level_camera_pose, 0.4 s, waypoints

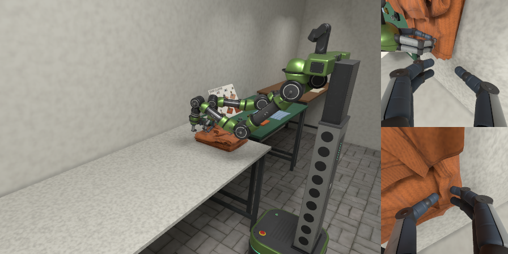R 152 775 1936, -33 93 -17, -67 -36 -65, 21, tips 0 -20 145, 12 19 147, -12 18 146. L 72 708 1832, 18 73 66, -43 66 -62, 39, tips 0 29 145, 12 -28 147, -12 -27 147. Base. Camera 1670, 1 36 93, 100 -3 0
R538694734467593483433464435021t500500500i500500500m500500500 L518677708518573566457566438039t500500500i500500500m500500500 B500500500

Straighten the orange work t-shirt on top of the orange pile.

R538697733467593483433464435022i500500501 L518677708518573566457566438040i500499500
